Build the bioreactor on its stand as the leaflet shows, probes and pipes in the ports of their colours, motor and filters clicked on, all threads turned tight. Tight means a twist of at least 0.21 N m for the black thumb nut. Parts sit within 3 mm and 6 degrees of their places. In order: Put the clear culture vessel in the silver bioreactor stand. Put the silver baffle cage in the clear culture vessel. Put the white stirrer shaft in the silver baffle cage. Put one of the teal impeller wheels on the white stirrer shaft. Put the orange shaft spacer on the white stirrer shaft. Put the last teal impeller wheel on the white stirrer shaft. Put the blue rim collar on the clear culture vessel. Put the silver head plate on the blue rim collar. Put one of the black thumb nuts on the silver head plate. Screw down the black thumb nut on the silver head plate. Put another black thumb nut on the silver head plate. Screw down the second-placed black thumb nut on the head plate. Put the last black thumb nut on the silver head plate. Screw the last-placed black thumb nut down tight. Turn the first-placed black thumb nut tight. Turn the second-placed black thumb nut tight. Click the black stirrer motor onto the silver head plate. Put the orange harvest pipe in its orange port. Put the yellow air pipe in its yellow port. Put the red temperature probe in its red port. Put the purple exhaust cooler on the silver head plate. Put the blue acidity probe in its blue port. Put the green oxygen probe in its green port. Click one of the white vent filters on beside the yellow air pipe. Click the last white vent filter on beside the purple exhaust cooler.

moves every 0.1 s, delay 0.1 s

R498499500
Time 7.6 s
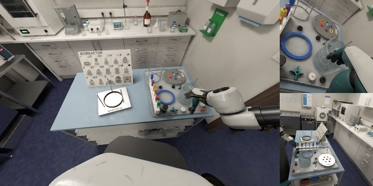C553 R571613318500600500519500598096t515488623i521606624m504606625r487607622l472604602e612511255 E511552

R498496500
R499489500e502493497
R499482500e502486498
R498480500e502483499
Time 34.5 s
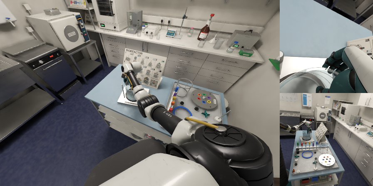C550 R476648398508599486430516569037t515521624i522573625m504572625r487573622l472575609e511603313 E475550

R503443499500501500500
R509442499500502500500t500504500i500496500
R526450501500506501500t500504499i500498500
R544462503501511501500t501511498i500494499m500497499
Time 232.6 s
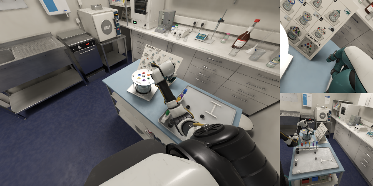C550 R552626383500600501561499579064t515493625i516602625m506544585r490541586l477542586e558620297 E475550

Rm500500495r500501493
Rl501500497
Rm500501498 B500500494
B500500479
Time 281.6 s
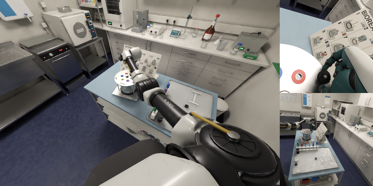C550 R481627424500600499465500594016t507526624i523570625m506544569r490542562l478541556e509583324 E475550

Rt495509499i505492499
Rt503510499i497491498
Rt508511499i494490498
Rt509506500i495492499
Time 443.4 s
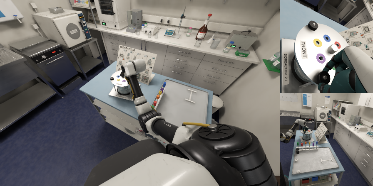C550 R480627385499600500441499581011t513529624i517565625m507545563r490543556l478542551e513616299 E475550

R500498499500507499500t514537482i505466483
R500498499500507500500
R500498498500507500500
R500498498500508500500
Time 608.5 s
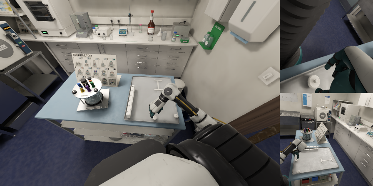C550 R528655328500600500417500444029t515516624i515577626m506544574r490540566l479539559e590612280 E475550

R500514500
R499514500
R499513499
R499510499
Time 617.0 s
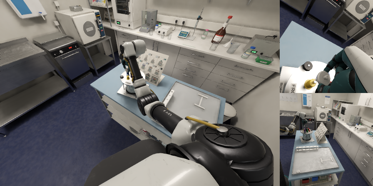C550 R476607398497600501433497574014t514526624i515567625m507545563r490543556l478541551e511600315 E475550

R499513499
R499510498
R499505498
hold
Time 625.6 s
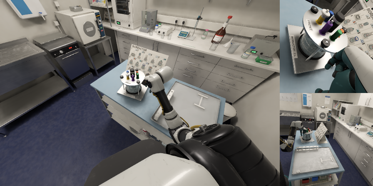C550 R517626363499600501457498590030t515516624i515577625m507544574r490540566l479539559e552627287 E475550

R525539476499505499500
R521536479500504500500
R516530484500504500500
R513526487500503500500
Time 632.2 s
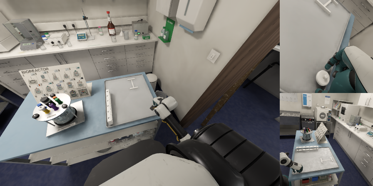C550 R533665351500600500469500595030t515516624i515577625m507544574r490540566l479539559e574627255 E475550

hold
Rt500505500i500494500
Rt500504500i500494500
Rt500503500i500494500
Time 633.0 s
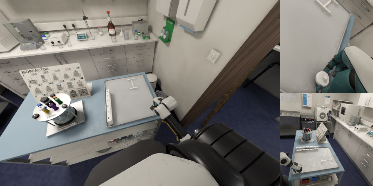C550 R533665351500600500469500595018t515522624i515567626m507544574r490540566l479539559e574627255 E475550

Rt503534487i506468485r500500497
Rt504537485i507466484m500500497l501500497
Rt504538485i507465483m500500497r500500497
Rm500500497r500500497l501500498
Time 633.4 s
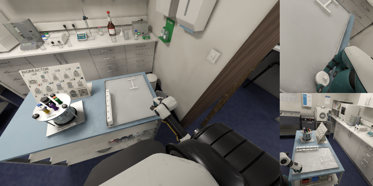C550 R533665351500600500469500595015t516525624i515565625m507544571r490540563l479539557e574627255 E475550

Rm500500497r500500497l500500498
Rm500500497r500500497l500500498
hold
R498493500m500500497r500501497l500501498
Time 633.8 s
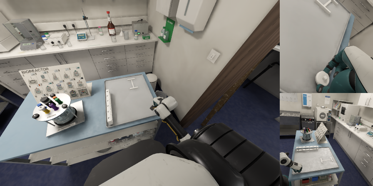C550 R533665351500600500469500595015t516524624i515565625m507544567r490540559l479539554e574627255 E475550

R498482500
R494470504500498500500m500500497l500501498
R485462510500495500500m500501498r499501499
R474457519500492500500
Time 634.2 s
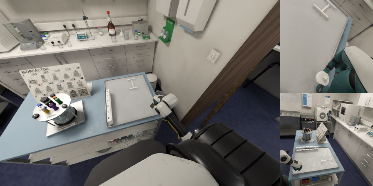C550 R532657352500600500468500595015t516524624i515565625m507544564r491541557l479541552e575627258 E475550

R463459525499489500500
R457460530499487500500r500501499l500501499
R455462531500486500500
R455462532500486500500
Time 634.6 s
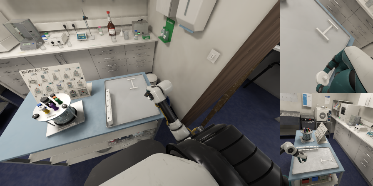C550 R517641362500600500453500588015t516525624i515565625m507545563r490542556l478541551e560630274 E475550

R456463531500486500500
R455461531500485500500
R456462530501486500500
R457463529501486500500
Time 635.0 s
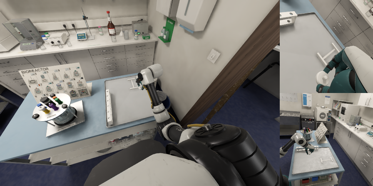C550 R500626374500600499436501577015t516525624i515565625m507545563r490542556l478542551e537625293 E475550

R459464527500487500500
R462467525500488500500
R467470522501489501500
R472474519501491501500
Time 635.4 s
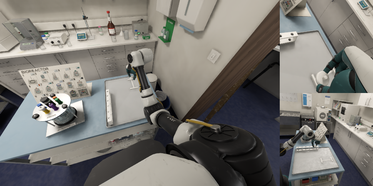C550 R484613386501600499424501565015t516525624i515565625m507545563r490542556l478542551e520612308 E475550

R476478515501493500500
R480482512501494500500
R485486509501495500500
R490490505
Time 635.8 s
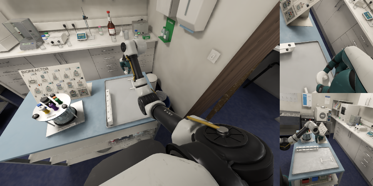C550 R475605392500600500417500556015t516524624i515565625m507545563r490542556l478542551e512600316 E475550

hold
R499497499
hold
hold
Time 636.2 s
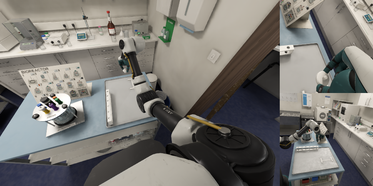C550 R473604393500600500417500555015t516524624i515565625m507545563r490542556l478542551e510597317 E475550

hold
hold
hold
R500498497
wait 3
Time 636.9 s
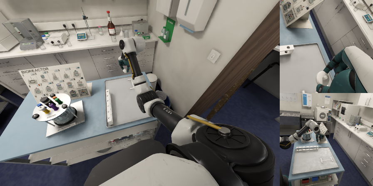C550 R474604393500600500417500555015t516524624i515565625m507545563r490542556l478542551e511597317 E475550

hold
B500500506
B500500516
B500500527
R499498499500499500500 B500500538
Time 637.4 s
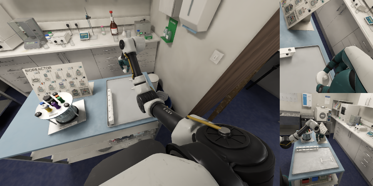C550 R474604393500600500417500555015t516524624i515565625m507545563r490542556l478542551e511597317 E475550

B500500548
R500499498500500500500 B500500558
R500499498 B500500565
B500500571
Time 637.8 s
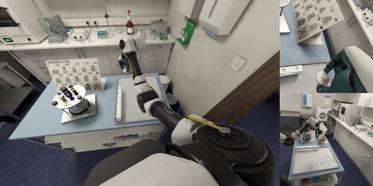C550 R474604393500600500416500555015t516524624i515565625m507545563r490542556l478542551e513597317 E475550

B500500576
Rt503538484r500501500 B500500578
R499498498 B500500580
B500500578
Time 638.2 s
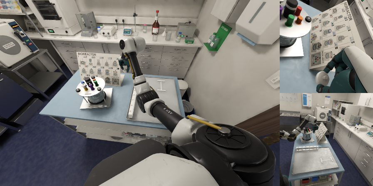C550 R474604393500600500416500555015t515525624i515565625m507545563r490543556l478542551e513597317 E475550

B500500575
B500500571
B500500565
B500500558
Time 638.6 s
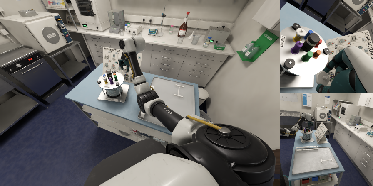C550 R474604393500600500416500555015t515525624i515565625m507545563r490543556l478542551e513597317 E475550

B500500549
B500500539
B500500528
B500500517
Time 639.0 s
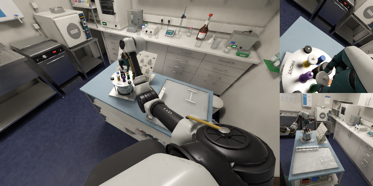C550 R474604393500600500416500555015t515525624i515565625m507545563r490543556l478542551e512597317 E475550

hold
hold
R499502497500500501500 B500500500
R497506496500500502500
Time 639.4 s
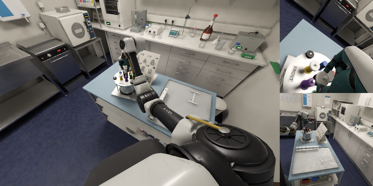C550 R474604393500600500416500555015t515525624i515565625m507545563r490543556l478542551e511597317 E475550

R497507496500500502500
R498505497
R499503498
R500500499
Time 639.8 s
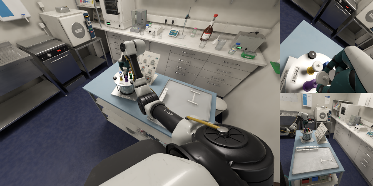C550 R473607392498600500416498555015t515525624i515565625m507545563r490543556l478542551e512600316 E475550

hold
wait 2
R500499499
R501500499
R502501499
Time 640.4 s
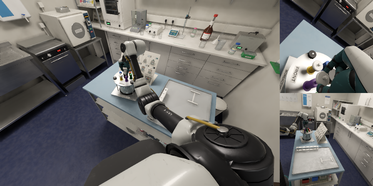C550 R473607393498600500416498555015t515525624i515565625m507545563r490543556l478542551e512600316 E475550

hold
R500500499
R499501498
R499503498
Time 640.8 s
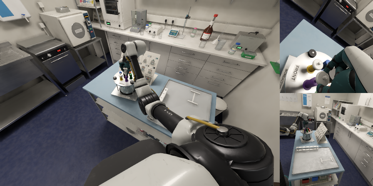C550 R474608393498600500416498555015t515525624i515565625m507545563r490543556l478542551e512600316 E475550

R499503498
R500504499
R500504499
R500504498
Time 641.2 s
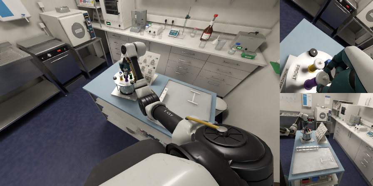C550 R474610393498600500416498555015t515525624i515565625m507545563r490543556l478542551e513601315 E475550

R499503498
R499503498
R499504499
R499498498t502537484
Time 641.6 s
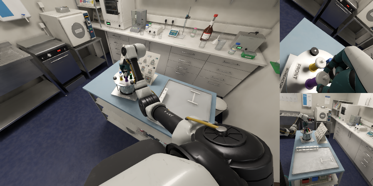C550 R474612393498600500416498555015t515525624i515565625m507545563r490543556l478542551e513602314 E475550

hold
hold
hold
R500498499
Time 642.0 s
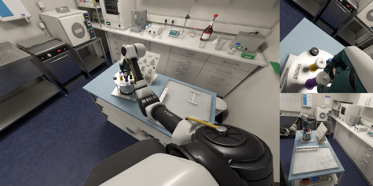C550 R474612393498600500416498555015t514525624i515565625m507545563r490543556l478542551e513602314 E475550

hold
hold
R500500498
R500502498
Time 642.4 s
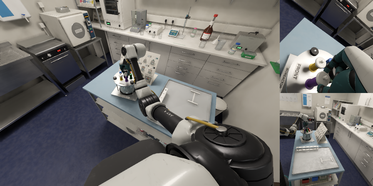C550 R474612393498600500416498555015t514525624i515565625m507545563r490543556l478542551e513602314 E475550

R500503499
R499505499
R499507499
R500508498
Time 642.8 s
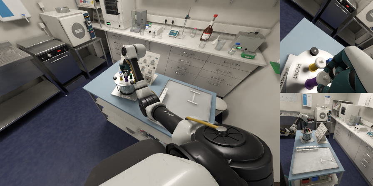C550 R474612393498600500416498555015t514525624i515565625m507545563r490543556l478542551e513602315 E475550

R500510498
R500512499
R500513499
R500514499t505536486i507464483
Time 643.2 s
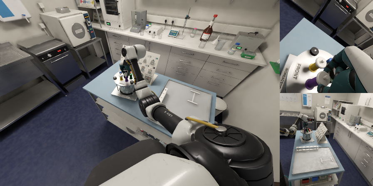C550 R473613394497600501416497555015t514525624i515565625m507545563r490543556l478542551e513603315 E475550

R500516499
R500518499
R499500501500500500500
hold
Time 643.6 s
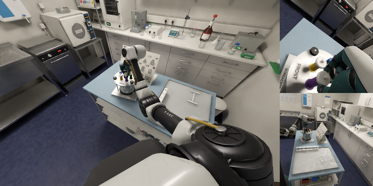C550 R473613394497600502416496555015t514525624i515565625m507545563r490543556l478542551e513603315 E475550

hold
hold
hold
hold
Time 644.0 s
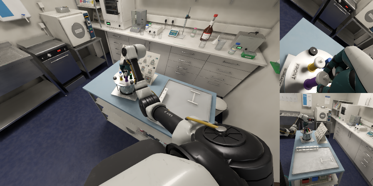C550 R474613394497600502416497555015t515525624i515565625m507545563r490543556l478542551e513603314 E475550

hold
R499498499
hold
hold
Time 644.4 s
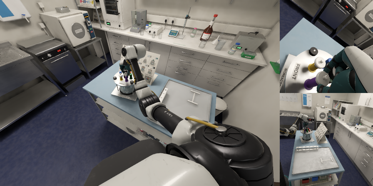C550 R474613394497600501416497555015t515525624i515565625m507545563r490543556l478542551e513603314 E475550

hold
hold
Rt502522494i504479493
Rt500502500i500498500
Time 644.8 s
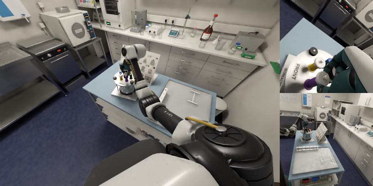C550 R474613394497600501416497555015t515525624i515565625m507545563r490543556l478542551e513602314 E475550

Rt500498500i499502500
Rt500497500i499504500
R500499499t500493499i500508499m500499502r500499502l500499501
Rt500493500i500509500m500499506r500497503l500499504
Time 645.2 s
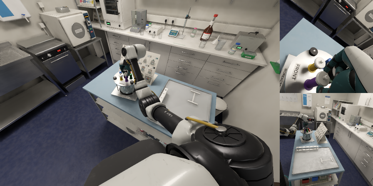C550 R473613394497600501416497555021t515521624i515569626m507545563r490543556l478542551e513603314 E475550

Rt500497500i500506500m500498507r500498506l500499503
Ri500502500m499499507r500500505l501499505
Rt500502500m499500505r500500503l500500503
Rr500500502l500500503
